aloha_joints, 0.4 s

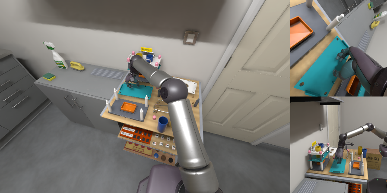R joints -30 62 19 40 -10 60 -59, 609 432 918, 24 -32 -92, -6 94 -34, 37, tips 15 21 124, 24 73 125, 6 73 125, -10 40 66, -21 39 60. Torso joints 634. Base. Camera 19 177 1517, 64 19 -75, 28 -96 0
[-0.532, 1.080, 0.339, 0.703, -0.169, 1.056, -1.033, 0.39, 0.015, 0.021, 0.124, 0.024, 0.073, 0.125, 0.006, 0.073, 0.125, -0.010, 0.040, 0.066, -0.021, 0.039, 0.060, 0.634, 0.000, 0.000, 0.000]

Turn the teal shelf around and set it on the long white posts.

[-0.535, 1.082, 0.338, 0.699, -0.170, 1.057, -1.031, 0.39, 0.015, 0.021, 0.124, 0.024, 0.073, 0.125, 0.007, 0.074, 0.125, -0.010, 0.040, 0.066, -0.021, 0.039, 0.060, 0.634, 0.000, 0.066, 0.000]
